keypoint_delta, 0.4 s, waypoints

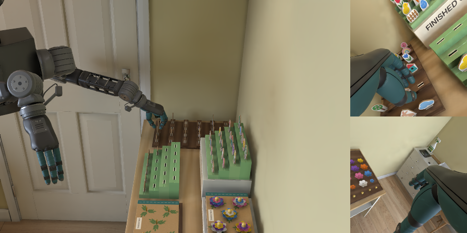R -318 688 860, 0 100 0, 48 0 -88, 96, tips 15 -12 123, 21 106 124, 4 106 125, -13 107 122. L -68 1037 1592, 12 99 11, -99 12 5, 15, tips 15 -32 124, 24 -62 126, 6 -62 125, -10 -40 66. Base. Camera 1151, 1 53 85, 100 -1 0

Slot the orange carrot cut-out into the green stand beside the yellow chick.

R500501500 L499526630496502491505501489t500500500i500500500m500500500r500500500 B500500500
